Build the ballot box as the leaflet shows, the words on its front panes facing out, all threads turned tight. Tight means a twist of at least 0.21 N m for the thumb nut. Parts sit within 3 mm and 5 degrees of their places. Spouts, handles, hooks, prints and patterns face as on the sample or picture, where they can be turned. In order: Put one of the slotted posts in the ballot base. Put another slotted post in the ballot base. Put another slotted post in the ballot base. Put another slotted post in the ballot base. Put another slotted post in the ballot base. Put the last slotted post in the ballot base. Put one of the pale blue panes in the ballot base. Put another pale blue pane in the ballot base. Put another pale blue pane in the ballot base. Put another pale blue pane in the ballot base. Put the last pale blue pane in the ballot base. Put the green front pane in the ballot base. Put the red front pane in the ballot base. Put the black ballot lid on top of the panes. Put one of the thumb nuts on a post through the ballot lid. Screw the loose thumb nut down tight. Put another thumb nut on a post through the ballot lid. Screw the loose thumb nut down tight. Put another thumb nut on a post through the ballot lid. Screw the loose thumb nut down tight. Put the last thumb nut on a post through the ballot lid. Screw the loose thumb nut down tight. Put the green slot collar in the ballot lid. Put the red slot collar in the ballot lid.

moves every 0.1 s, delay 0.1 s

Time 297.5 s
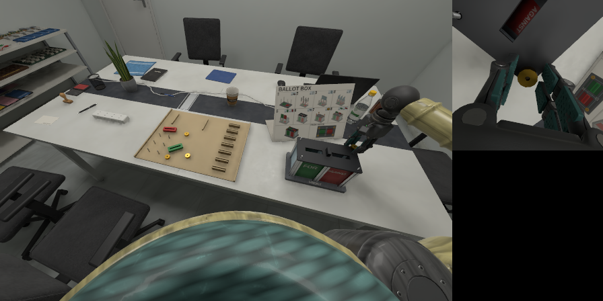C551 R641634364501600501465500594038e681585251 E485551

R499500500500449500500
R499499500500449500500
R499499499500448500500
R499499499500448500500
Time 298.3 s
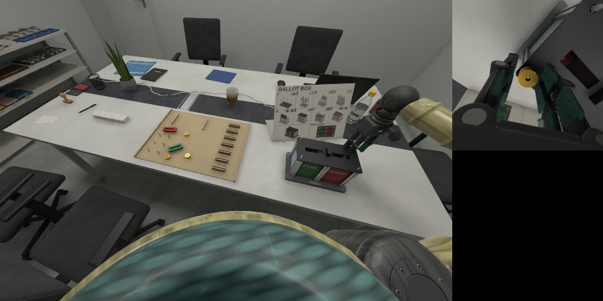C551 R641635364501600501406501465038e681584251 E485551

R499499499500449500500
R499500500500449500500
R499500500500449500500
R499499500500449500500
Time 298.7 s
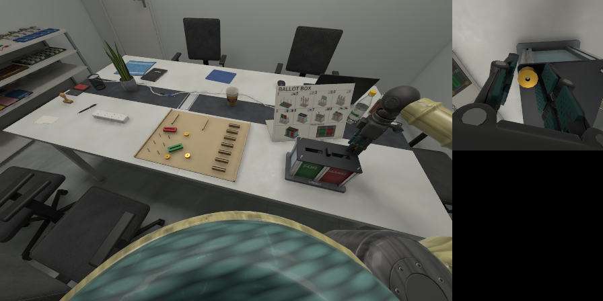C551 R641635364500600501458501409038e681584251 E485551

R499499499500449499500
R499500499500448499500
R499500500500448500500
R499499500500449500500
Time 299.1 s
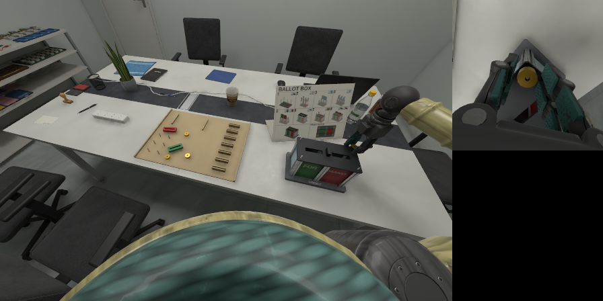C551 R641634364500600501534501406038e681583251 E485551

R499499500500449500500
R500500499500449500500
R500500500500449500500
R499499500500451500500
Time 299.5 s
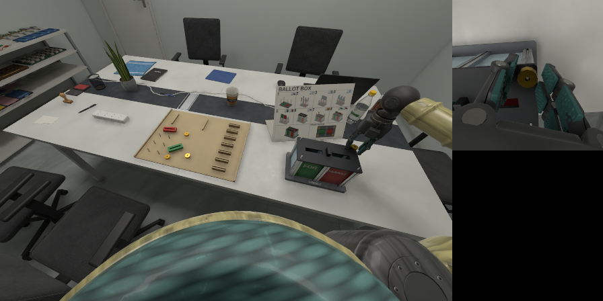C551 R641635364500600501590500456038e681583251 E485551

R499499500500458500500
R499500499500469500462
R499500499500483500500
hold
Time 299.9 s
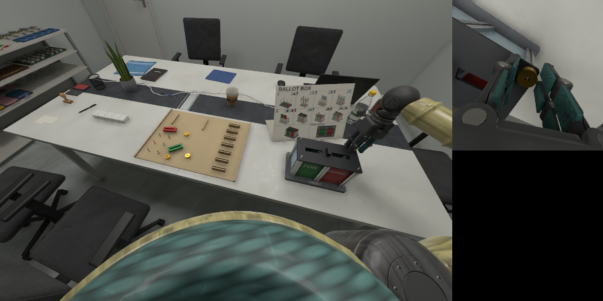C551 R641635364500600501600500503025e681583251 E485551

R499499500500501500500
R499499500500505500500
R499499500500513500500
R499499500500522500500
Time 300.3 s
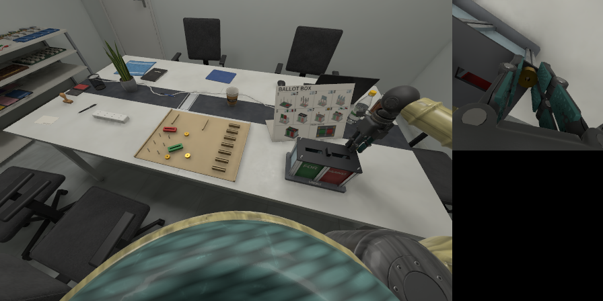C551 R641635364500600500600500494024e681583251 E485551

R499499500500535500500
R499499500500546500500
R499499500500550500500
R499499500500551500500
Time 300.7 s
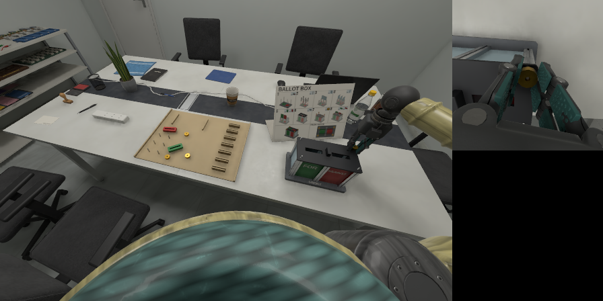C551 R641635364500600501577500436024e681583251 E485551

R499499500500551500500
R499499500500551500500
R499499500500551500500
R499499500500552500500
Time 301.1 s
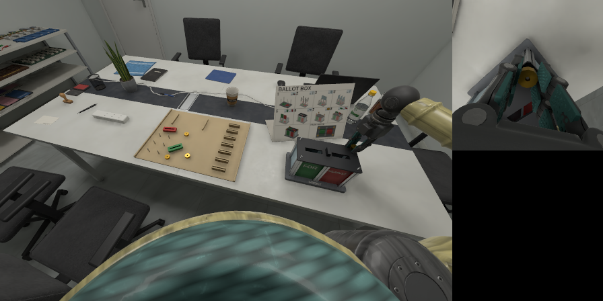C551 R641635364500600501510501400024e681583251 E485551

R499499500500552500500
R499499500500551500500
R499499500500551500500
R499499500500551500500
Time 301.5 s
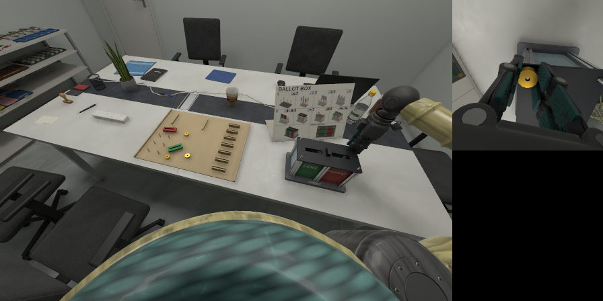C551 R641635364500600501437501423024e681584251 E485551

R499499500500551500500e500504499
R499499500500551500500
R499499500500551500500
R499499500500552500500
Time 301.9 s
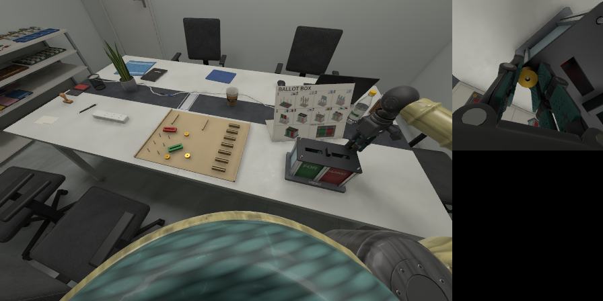C551 R641635364501600501401501489024e681585251 E485551

R499499500500551500500
R499499500500551500500
R499499500500552500500
R499499500500552500500
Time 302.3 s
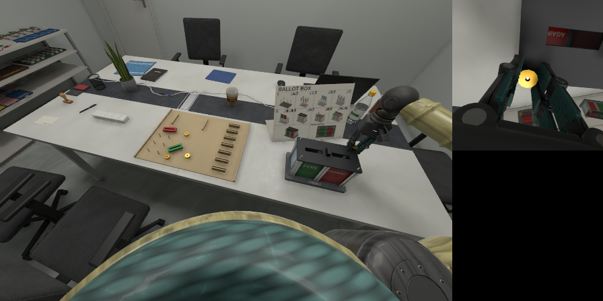C551 R641635364501600500422500562024e681585251 E485551

R499500500500552500500
R499500500501551500500
R499500500501551500500
R499500500500551500500
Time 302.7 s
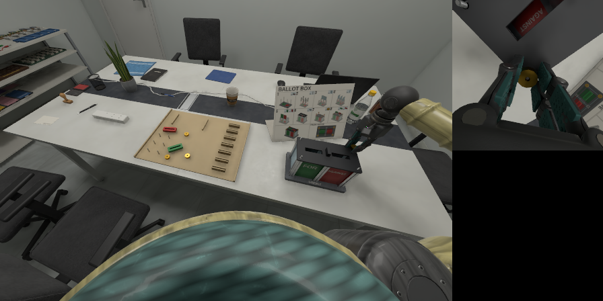C551 R641635364501600500489500599024e681585252 E485551

R499500500501551500500
R499500500501550500500
R500500500500542500500
R499499500501531500500
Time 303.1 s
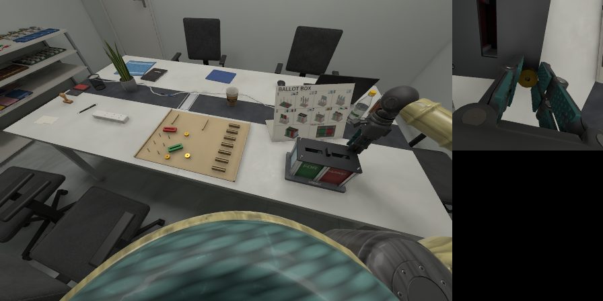C551 R641635364500600500557500582024e681586252 E485551

R499499500501517500500
hold
R499499500500501500500
hold
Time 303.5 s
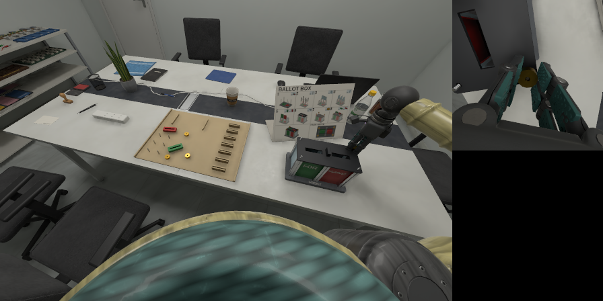C551 R641635364500600500569499573024e681586252 E485551

hold
R499499500500501500514
R499499500500500500500
R499499500500488500500
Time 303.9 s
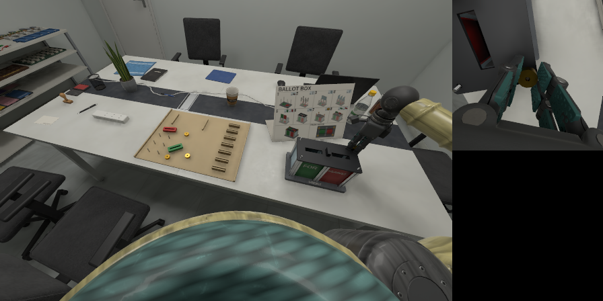C551 R641635364500600500569499572036e681586252 E485551

R499500499500474500500
R499500499500461500500
R499500500500453500500
R499500500500450500500
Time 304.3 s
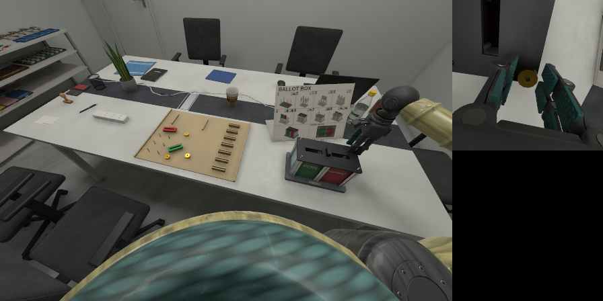C551 R641635364500600500522500598038e681585252 E485551

R499500500500449500500
R500499499500448500500
R500499499500449500500
R499500500500449500500
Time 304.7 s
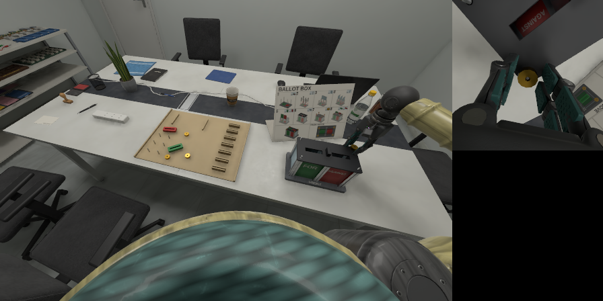C551 R641635364500600500447500585038e681585251 E485551

R499500500501448500500
R499500500501449500500
R499499500500449499500
R499499500500449499500
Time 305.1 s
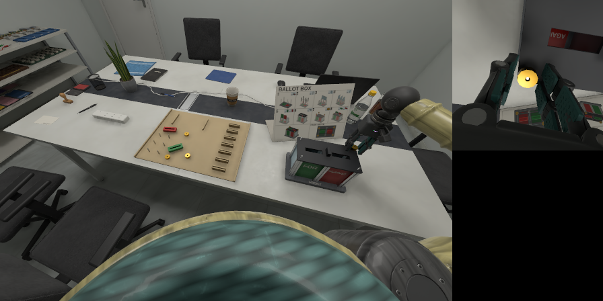C551 R641635364500600501403500523038e681584251 E485551

R499500500500449500500
R500500499500449500500
R500499499500448499500
R499499500500449499500
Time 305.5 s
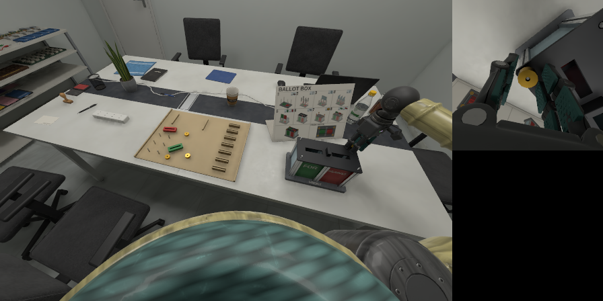C551 R641635364501600501415501448038e681584251 E485551

R499500500500449500500
R499500500500449500500
R499500499500449500500
R499499499500448500500
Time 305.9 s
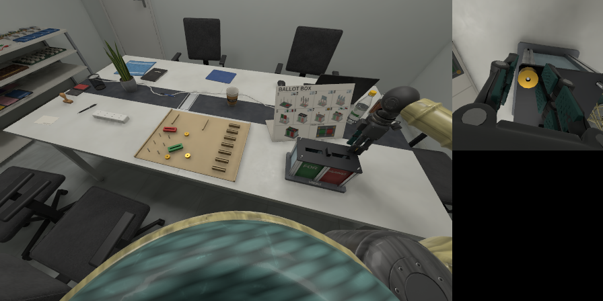C551 R641635364500600501476501403038e681584251 E485551

R499499500500448499500
R499500500500449499500
R499500499500449500500
R499499499500449500500
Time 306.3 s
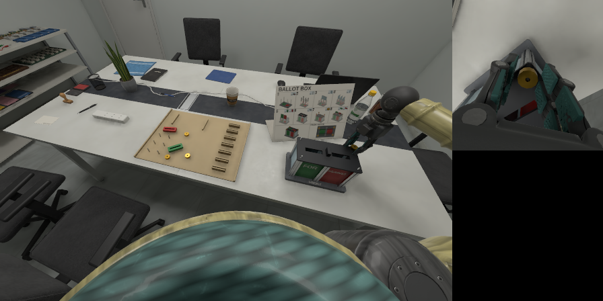C551 R641635364500600501552501414038e681583251 E485551

R499499500500449500500
R499499500500449500500
R499500500500451500500
R499500500500459500500
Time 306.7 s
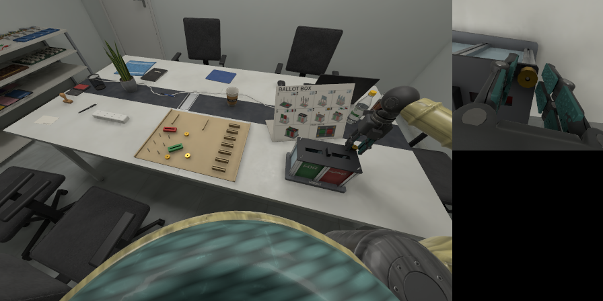C551 R641635364500600501597500474038e681583251 E485551

R499499500500469500462
R500499500500483500500
hold
R499500499500502499500
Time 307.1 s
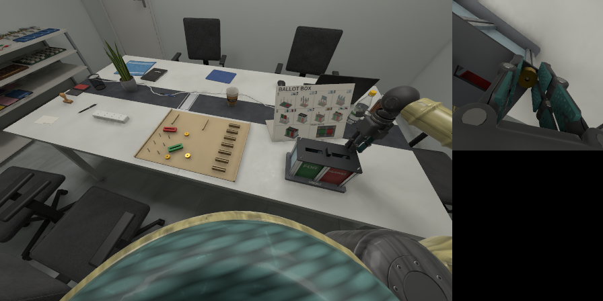C551 R641635364500600501600500504025e681583251 E485551

R499500499500505499500
R499500499500512500500
R499500499500521500500
R499500499500534500500
